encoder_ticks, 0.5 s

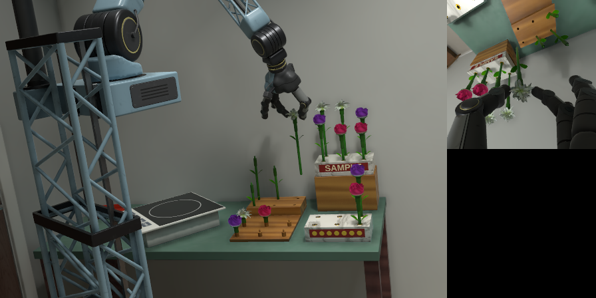R joints -28 49 -44 126 -68 -41 -18, 680 -37 348, 42 14 -90, -11 99 10, 41, tips 0 -33 176, 30 101 173, 0 30 178, -30 101 174. Torso joints 846. Camera -715 -1321 666, 63 75 -21, 74 -66 -13
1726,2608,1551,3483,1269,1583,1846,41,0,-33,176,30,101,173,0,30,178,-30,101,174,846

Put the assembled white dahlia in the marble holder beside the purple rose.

1711,2574,1544,3518,1345,1689,1990,26,0,-28,175,30,100,174,0,22,176,-30,101,174,846
